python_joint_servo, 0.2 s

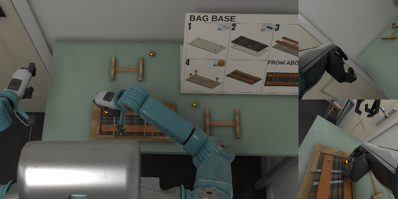R joints 43 14 -58 96 39 -66 -1, 447 37 21, 0 0 -100, 49 87 0, 5, tips 19 33 107, 18 60 109, 7 45 69. L joints 38 70 -56 125 4 -44 72, 504 274 119, 41 -7 -91, -89 16 -42, 19, tips 17 -23 106, 17 -70 108, 6 -43 74. Torso joints 309. Base. Camera -52 -124 1310, 39 2 -92, 3 -100 -1
right.servo_j([0.755, 0.247, -1.006, 1.667, 0.682, -1.147, -0.018])
right.gripper.move(0.005)
right.move_thumb(0.019, 0.033, 0.107)
right.move_index(0.018, 0.060, 0.109)
right.move_middle(0.007, 0.045, 0.069)
left.servo_j([0.661, 1.223, -0.985, 2.183, 0.071, -0.764, 1.251])
left.gripper.move(0.019)
left.move_thumb(0.017, -0.023, 0.106)
left.move_index(0.017, -0.070, 0.108)
left.move_middle(0.006, -0.043, 0.074)
torso.move(0.309)
base.move(0.000, 0.000, 0.000)

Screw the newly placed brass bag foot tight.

right.servo_j([0.755, 0.245, -1.008, 1.666, 0.680, -1.149, -0.016])
right.gripper.move(0.008)
right.move_thumb(0.021, 0.030, 0.106)
right.move_index(0.017, 0.064, 0.108)
left.move_thumb(0.017, -0.023, 0.107)
left.move_index(0.017, -0.070, 0.107)
